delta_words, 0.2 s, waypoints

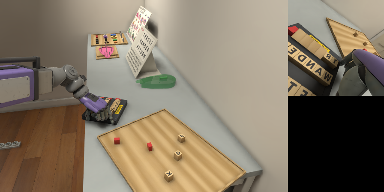R -178 545 679, 0 100 0, 97 0 -23, 64, tips 9 -10 121, 11 102 118, 6 37 87, -8 32 78, -19 32 70. Base. Camera 1385, 1 53 85, 100 -1 0

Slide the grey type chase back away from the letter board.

R right 5 away 13 ccw 2 open 1t512501501i511504500r500500500l500500500 B500500500
